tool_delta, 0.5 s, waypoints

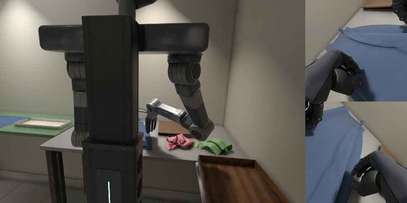R -23 426 1060, -4 100 3, -10 -3 99, 10, tips 15 37 123, 21 60 125, 4 63 125, -13 62 121, -28 63 110. L -214 433 1097, 1 100 2, -40 2 -92, 12, tips 15 -35 123, 21 -61 125, 4 -64 125, -12 -62 121, -28 -64 109. Base. Camera 1259, 0 21 98, 100 -2 0

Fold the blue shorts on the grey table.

R502497526501496503498t500496501i500501500m500497501l500500500 L505504515500500500498t500502501i500501501m500503501r500502500l500501500 B500500500
